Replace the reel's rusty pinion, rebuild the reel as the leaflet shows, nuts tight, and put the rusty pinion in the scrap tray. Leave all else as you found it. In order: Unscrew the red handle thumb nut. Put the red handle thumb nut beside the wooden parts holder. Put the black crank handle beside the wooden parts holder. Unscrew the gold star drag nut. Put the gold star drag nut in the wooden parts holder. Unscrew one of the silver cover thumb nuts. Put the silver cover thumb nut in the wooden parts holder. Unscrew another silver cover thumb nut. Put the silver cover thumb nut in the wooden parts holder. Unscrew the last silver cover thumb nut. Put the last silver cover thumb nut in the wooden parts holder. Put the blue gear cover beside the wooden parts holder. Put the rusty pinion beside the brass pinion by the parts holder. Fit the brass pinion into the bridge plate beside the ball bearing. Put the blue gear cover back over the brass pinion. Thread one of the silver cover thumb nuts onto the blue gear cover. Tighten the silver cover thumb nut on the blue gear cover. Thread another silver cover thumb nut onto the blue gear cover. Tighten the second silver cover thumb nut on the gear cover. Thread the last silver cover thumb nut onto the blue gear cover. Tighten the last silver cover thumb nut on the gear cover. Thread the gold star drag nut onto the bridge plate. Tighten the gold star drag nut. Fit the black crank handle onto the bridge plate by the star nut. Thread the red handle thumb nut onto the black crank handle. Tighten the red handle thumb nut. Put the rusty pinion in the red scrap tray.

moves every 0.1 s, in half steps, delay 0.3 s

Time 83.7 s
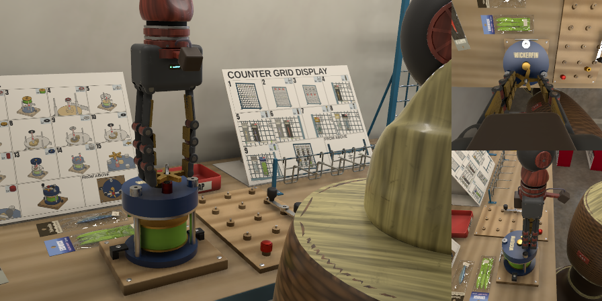C515 R484550412500600500579500561052e537399373

R502498499500390500500
R502498499500390500500
R502498499502388499500
R501498497503388501500
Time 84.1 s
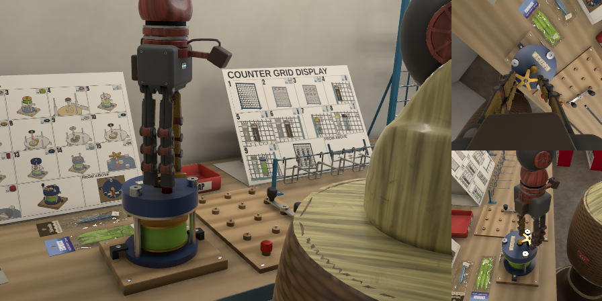C515 R484550412500600500514500599052e537399373

R501498497501390502500
R501498497500390500500
R501498497502390499500
R501498497503388501500
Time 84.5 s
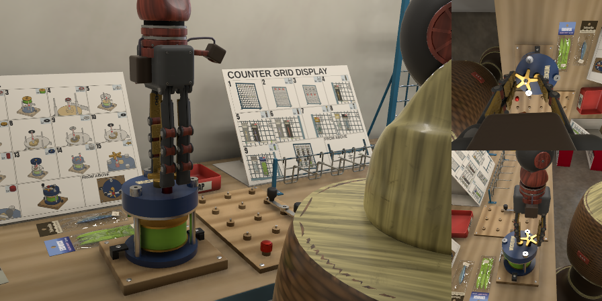C515 R483550412500600500440500580052e536399373

R503498497503390501500
R503498497503390501516
R504498499501390502500
R504498499501396502500
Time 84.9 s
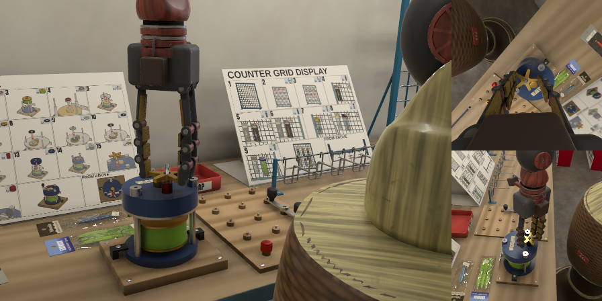C515 R483550412500600499401500514052e536399373

R504498499501432502500
R502496499
hold
hold
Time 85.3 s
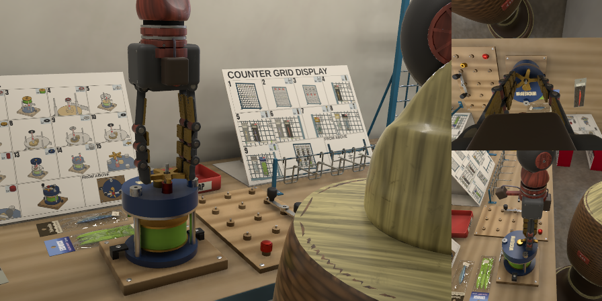C515 R483550411500600500419500442054e536399373

R500498500500500500500
hold
hold
R504496501
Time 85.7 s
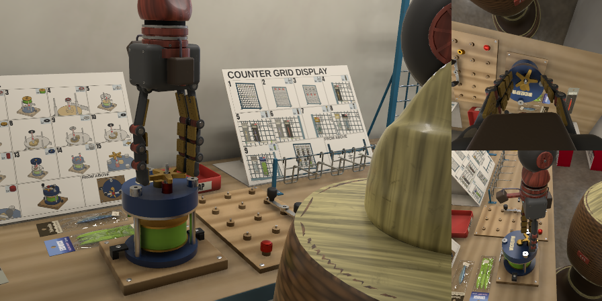C515 R484550411500600500426500432068e537399373

hold
R502496499500506500500
R500498500500538500500
R501498502500574500500
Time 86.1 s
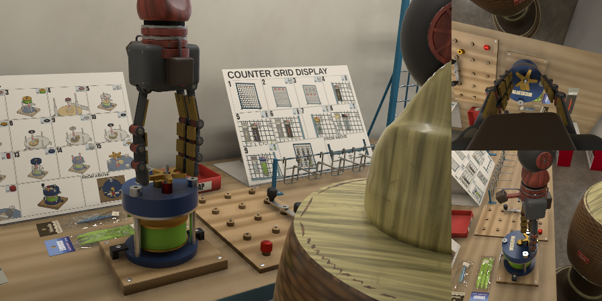C515 R484550411500600500426500432068e537399373

R503498501500596500500
R503496501500600500500
R503496501500598500500
R503498501500598500476
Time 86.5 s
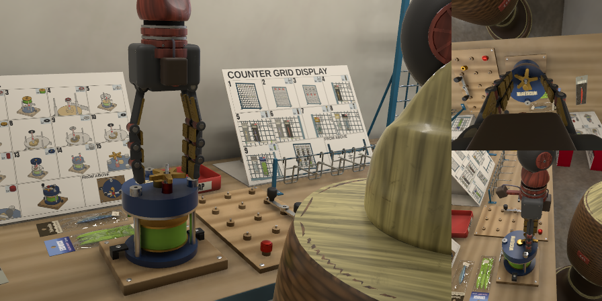C515 R483550412500600500408500461068e536399373

R503498501500598500500
R503498501500592500500
R503496501500560500500
R503498501500526500500
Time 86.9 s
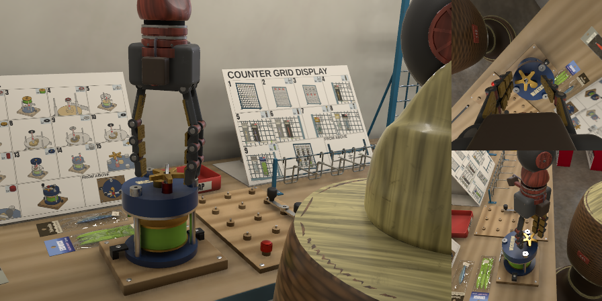C515 R484550412500600500404500530068e536399373

hold
hold
hold
hold
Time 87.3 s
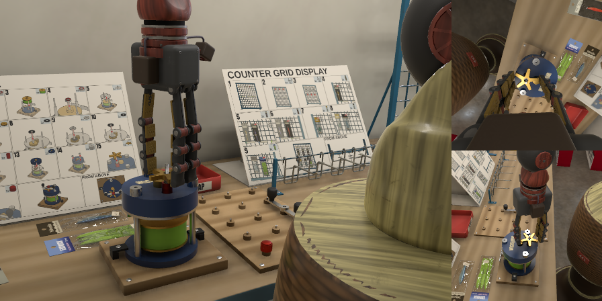C515 R484550412500600500421500562054e536399373

R501496497500466500500
R501496497500432500500
R503494497500414500500
R503494497500414500500
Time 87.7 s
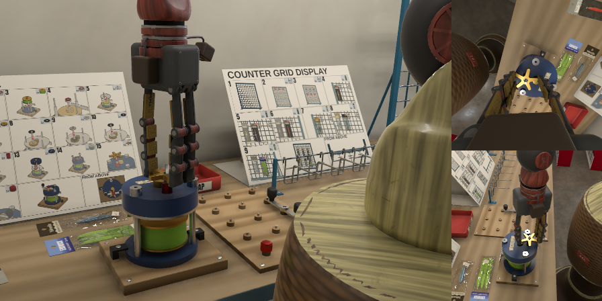C515 R483550412500600500420500560052e536399373

R503494497500416500500
R503492497500420500500
R503494497500448500500
hold
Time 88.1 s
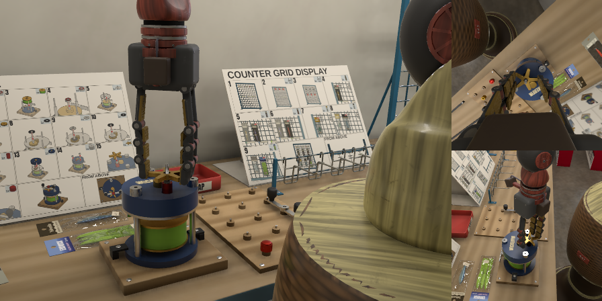C515 R483550412500600500400500506052e537399373

R502498499
hold
hold
R502480499
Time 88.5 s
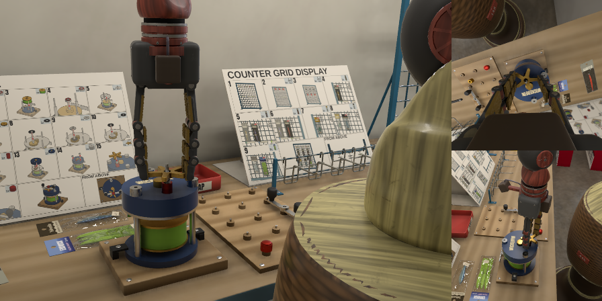C515 R483550412500600500403500476052e537399372

R502462499500504500500
R502450499500524500500
R508452504500550500500
R535468522500580500500
R564486543498600501500
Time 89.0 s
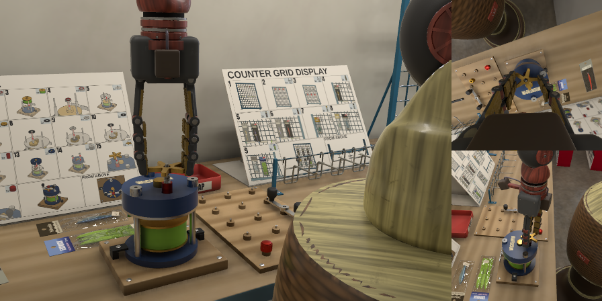C515 R483546412500600500403500477052e539398371

R581504554498608501500
R581516554499610498500
R574532548501610497500
R566546543501610497500
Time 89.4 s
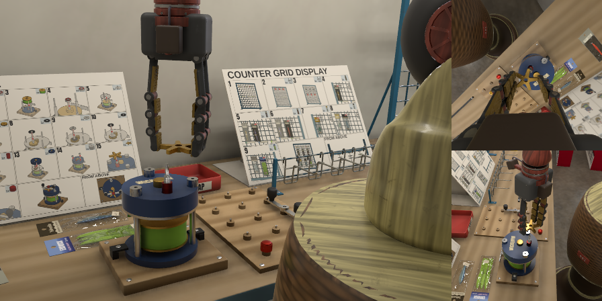C515 R489540416499600500404500527052e545396368

R555560536501610497500
R547570530501610497500
R538578525501610497500
R534582520502610499500
